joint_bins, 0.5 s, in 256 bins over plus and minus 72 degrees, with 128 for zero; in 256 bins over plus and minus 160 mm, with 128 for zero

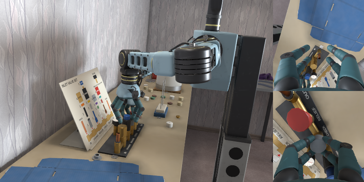R joints 61 15 -87 96 -119 89 111, 382 16 886, -1 -1 -100, -87 50 0, 16, tips 21 -16 128, 19 17 129, -19 12 128, -19 -13 129. L joints 79 87 -88 137 -96 84 80, 331 297 1000, 0 -1 -100, 86 51 -1, 43, tips 18 30 131, 19 -29 131, -19 -30 131, -19 30 131. Torso joints 772. Base. Camera 112 1200 1348, 20 -95 -25, -97 -22 7

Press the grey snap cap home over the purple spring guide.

128 128 128 129 128 128 128 52 130 96 148 128 171 165 128 167 164 128 87 166 140 128 143 129 149 146 128 98 128 128 128 128 128 128 128 128 128 128 128 128 128 128 128 128
